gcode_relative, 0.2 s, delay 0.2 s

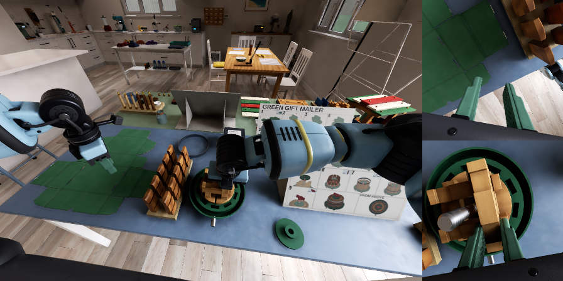R 453 -9 142, 22 0 -98, 0 -100 0, 21. L 423 366 220, 1 0 -100, -67 -74 0, 31. Base. Camera 184 10 586, 73 9 -67, 12 -99 0

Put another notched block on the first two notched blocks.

T1 G91 G1 X0.0 Y0.0 Z0.0 A0.0 B0.0 C0.0 S31.1
